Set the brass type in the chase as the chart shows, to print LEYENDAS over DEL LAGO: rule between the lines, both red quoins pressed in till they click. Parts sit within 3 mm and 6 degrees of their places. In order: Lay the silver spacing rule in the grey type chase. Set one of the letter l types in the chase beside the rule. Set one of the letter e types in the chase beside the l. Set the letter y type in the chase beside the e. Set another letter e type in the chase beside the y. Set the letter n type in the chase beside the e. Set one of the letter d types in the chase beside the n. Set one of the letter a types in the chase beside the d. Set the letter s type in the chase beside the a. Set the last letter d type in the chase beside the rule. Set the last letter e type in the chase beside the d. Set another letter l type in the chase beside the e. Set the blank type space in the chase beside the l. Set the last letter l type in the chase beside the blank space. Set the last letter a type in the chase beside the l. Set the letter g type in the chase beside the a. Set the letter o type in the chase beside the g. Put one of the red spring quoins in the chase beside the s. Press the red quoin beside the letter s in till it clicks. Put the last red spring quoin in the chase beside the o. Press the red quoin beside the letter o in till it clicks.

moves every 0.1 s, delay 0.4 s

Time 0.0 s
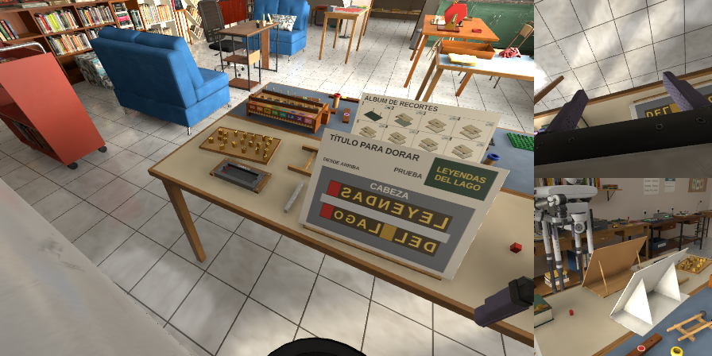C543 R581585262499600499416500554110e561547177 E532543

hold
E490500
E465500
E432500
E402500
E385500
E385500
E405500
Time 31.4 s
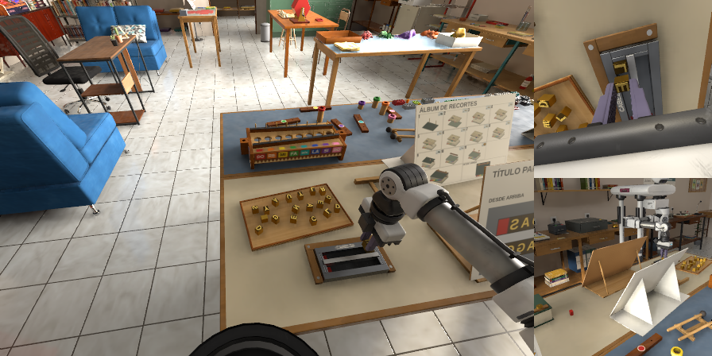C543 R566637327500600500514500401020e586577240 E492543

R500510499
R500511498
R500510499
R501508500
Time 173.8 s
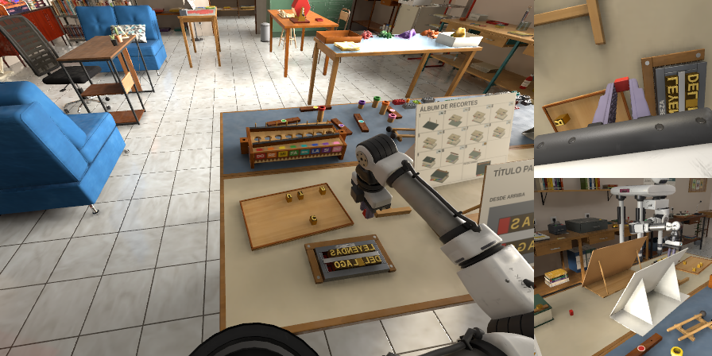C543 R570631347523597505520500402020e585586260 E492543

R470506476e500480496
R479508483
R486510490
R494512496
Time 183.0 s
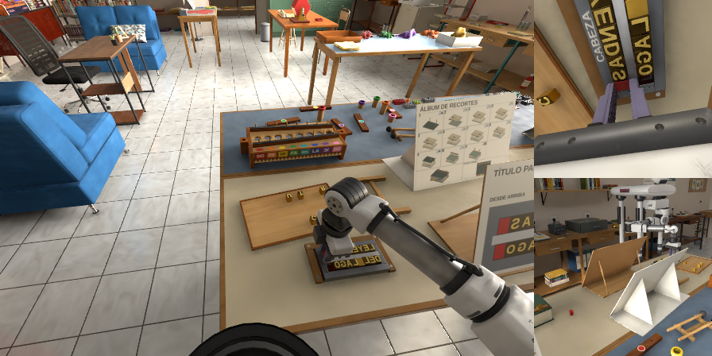C543 R539643323500600500514500401020e586585247 E492543

R500499500
hold
R500498500
hold
hold
R500499500500500500510
R500500500500500500503
hold
R500501500
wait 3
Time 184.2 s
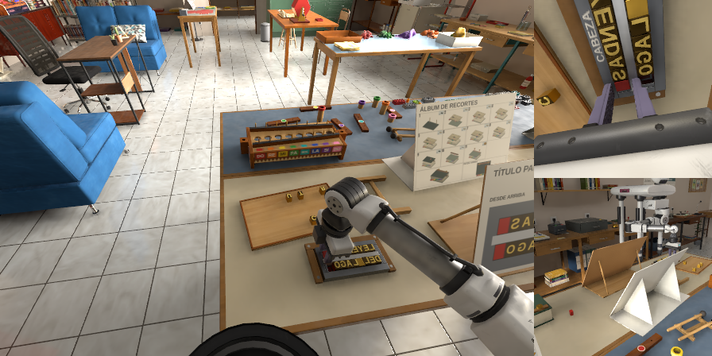C543 R539643323500600500514500401030e586585247 E492543

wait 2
Re499514499
Re498525498
Re497525499
R500494499
R501484499500501500500e502490499
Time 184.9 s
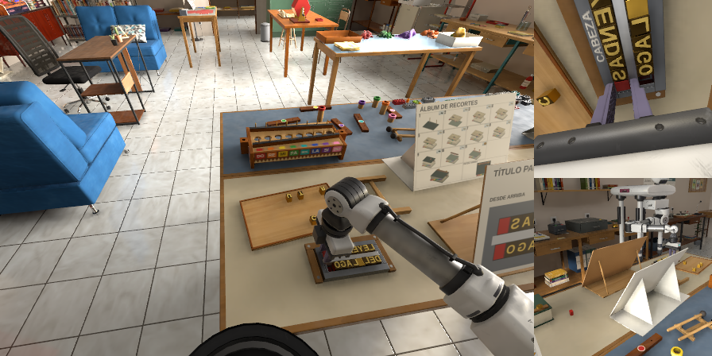C543 R539643323500600500514500401022e586585247 E492543

R507474492e503481490
R514467482500502500500
R521466472500503500500e499494466
R525468466500503500500
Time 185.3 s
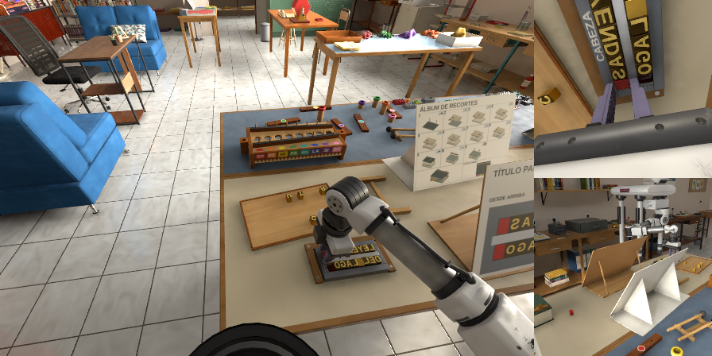C543 R539641323500600500514500401023e585593247 E492543

R524473467500502501500
R521477472500502500500e494499466
R516483479e494511482
R511488486499501500500e496519494
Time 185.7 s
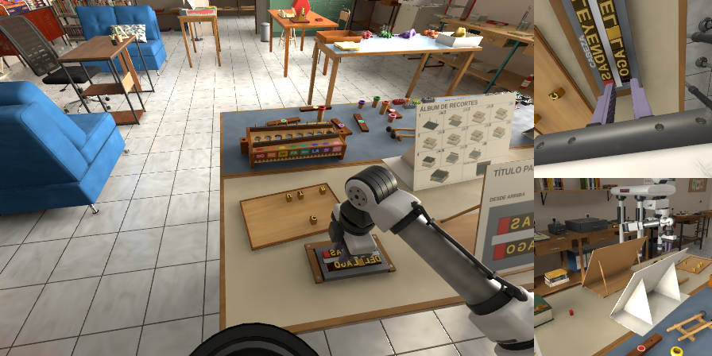C543 R546627314500600500511500401023e586587238 E492543

R506494492e498516498
hold
hold
hold
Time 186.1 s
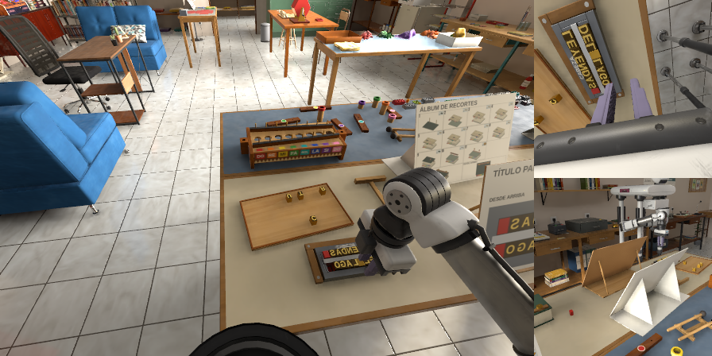C543 R553618303500600501509501400023e583589224 E492543

hold
B500499500
B499496500
B499493500
B499491500
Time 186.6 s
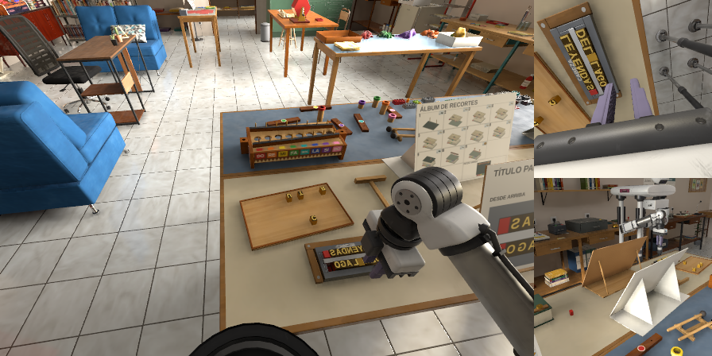C543 R554617302500600500508500400023e582592224 E492543

B498489500
B497487500
B497484500
B497481500
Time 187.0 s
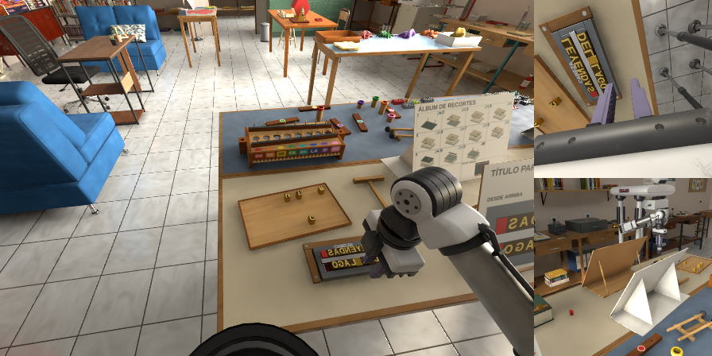C543 R554617302500600500508500400023e582592224 E492543

B497479500
B497477501
B496475501
B495473500
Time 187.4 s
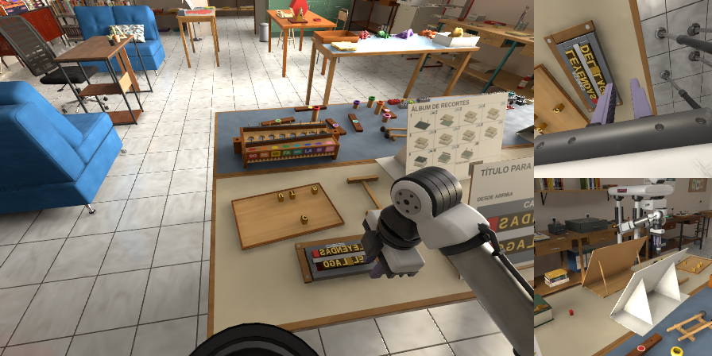C543 R554617302500600500508500400023e582592224 E492543

B495472500
B495470500
B495467500
B494465500
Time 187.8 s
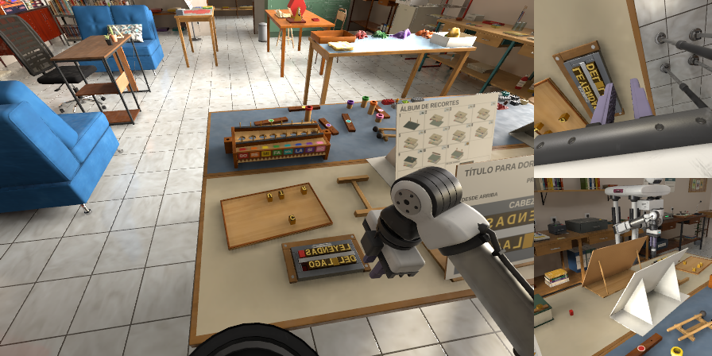C543 R554617302500600500508500400023e581592224 E492543

B494464501
B494463501
B494461500
B493459500
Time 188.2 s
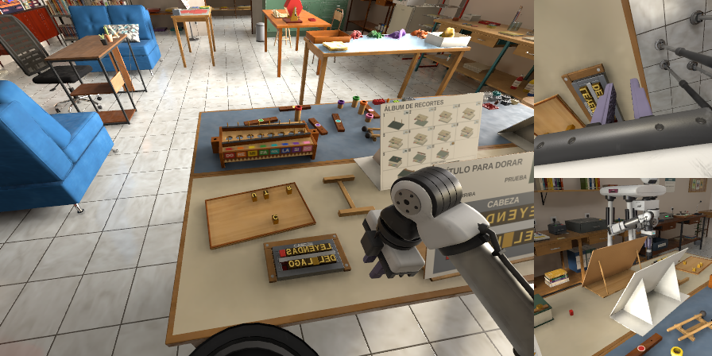C543 R554617302500600500508500400023e581592224 E492543

B493458500
B493458500
B493457500
B492455501
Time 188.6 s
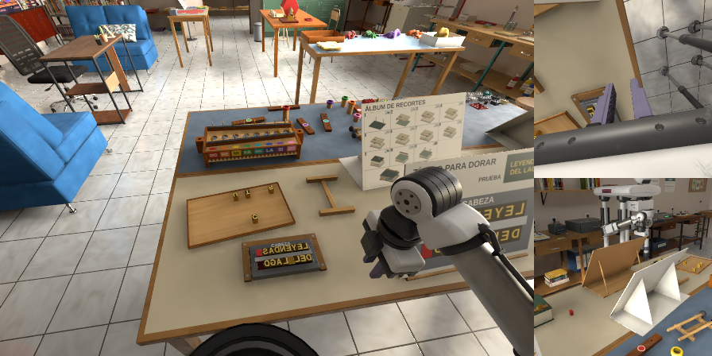C543 R554617302500600500508500400023e580592224 E492543

B492454501
B492454501
B493454500
B493454500
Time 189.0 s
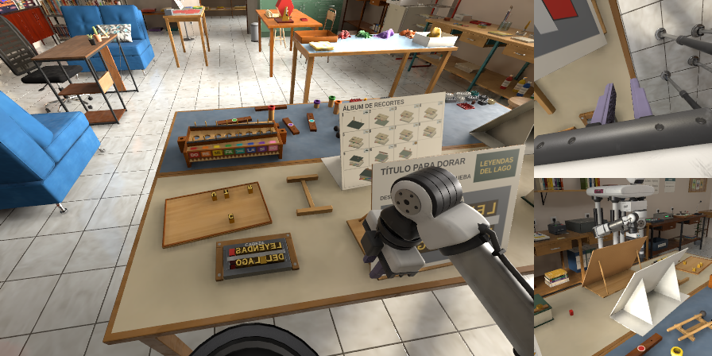C543 R554617302500600500508500400023e580592224 E492543

B492453500
B492453501
B492453501
B492453500
